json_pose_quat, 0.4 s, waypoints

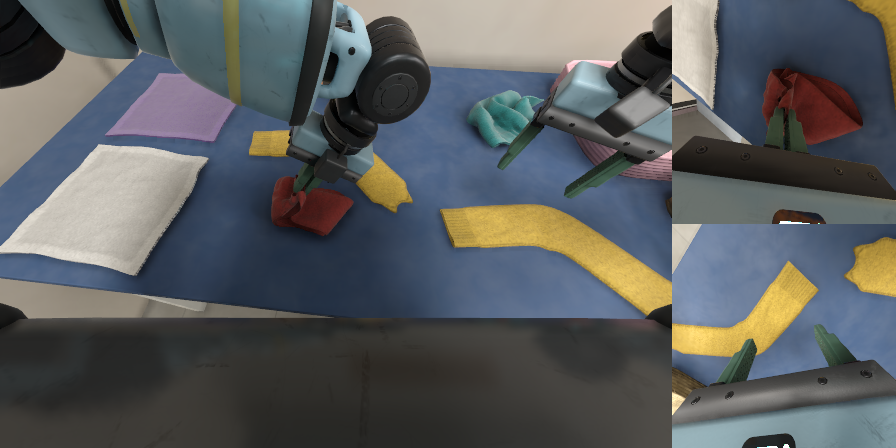R 431 -290 132, 1 0 -100, 57 82 1, 81. L 455 56 73, 0 52 -86, -1 -86 -52, 4. Base. Head 0 61. Camera 214 0 375, 48 0 -87, 0 -100 0
{"right": {"position": [0.431, -0.290, 0.132], "rotation": [0.003, 0.297, 0.955, 0.003], "gripper": 0.081}, "left": {"position": [0.455, 0.056, 0.073], "rotation": [0.269, -0.963, 0.004, 0.003], "gripper": 0.004}, "base": [0.000, 0.000, 0.000], "head": [0.001, 1.065]}

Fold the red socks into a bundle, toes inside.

{"right": {"position": [0.431, -0.296, 0.132]}, "left": {"position": [0.453, 0.029, 0.053], "rotation": [0.339, -0.940, 0.017, 0.008], "gripper": 0.000}}
